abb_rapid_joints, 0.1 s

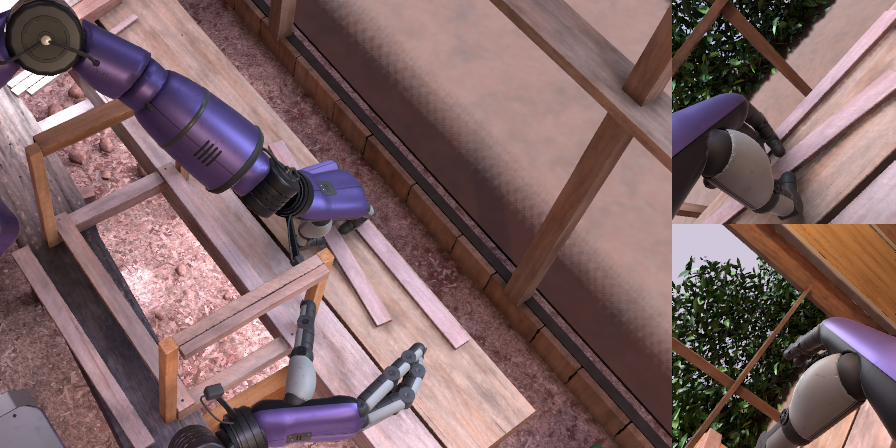R joints 14 27 -18 137 -27 -57 133, 784 -315 256, 87 50 -1, 50 -86 4, 168, tips 26 -19 216, 37 182 218, 7 183 219, -22 184 213, -49 181 180. L joints 118 -5 -139 71 76 -40 82, 980 -15 5, 9 12 -99, -99 15 -8, 15, tips 29 -55 195, 29 -116 198, 11 -76 130, -17 -70 116, -37 -68 104. Torso joints 284. Camera 176 -742 1644, 42 37 -83, 79 -59 13
T_ROB_R: MoveAbsJ [14.1,27.0,-18.0,136.9,-27.3,-56.7,132.6], vmax, fine, tool0;
T_ROB_R: g_MoveTo 168.0;
T_ROB_R: Set_thumb [26.2,-18.5,216.2];
T_ROB_R: Set_index [36.8,182.3,218.3];
T_ROB_R: Set_middle [7.0,183.1,219.3];
T_ROB_R: Set_ring [-21.9,183.8,212.8];
T_ROB_R: Set_little [-49.1,180.7,180.0];
T_ROB_L: MoveAbsJ [117.9,-4.7,-139.4,71.2,75.7,-40.1,82.4], vmax, fine, tool0;
T_ROB_L: g_MoveTo 15.1;
T_ROB_L: Set_thumb [29.3,-54.9,195.4];
T_ROB_L: Set_index [29.1,-116.4,198.0];
T_ROB_L: Set_middle [11.2,-76.2,129.8];
T_ROB_L: Set_ring [-17.0,-70.3,115.6];
T_ROB_L: Set_little [-37.1,-68.1,104.3];
Set_torso [283.5];

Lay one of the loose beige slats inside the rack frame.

T_ROB_R: Set_thumb [26.1,-18.5,216.2];
T_ROB_R: Set_middle [6.9,183.1,219.3];
T_ROB_L: MoveAbsJ [117.9,-4.7,-139.4,71.1,75.6,-40.1,82.5], vmax, fine, tool0;
T_ROB_L: g_MoveTo 11.0;
T_ROB_L: Set_thumb [30.3,-57.9,194.4];
T_ROB_L: Set_index [30.1,-109.4,196.0];
T_ROB_L: Set_middle [11.1,-76.2,125.8];
T_ROB_L: Set_ring [-17.0,-71.3,111.6];
T_ROB_L: Set_little [-37.1,-69.1,101.3];
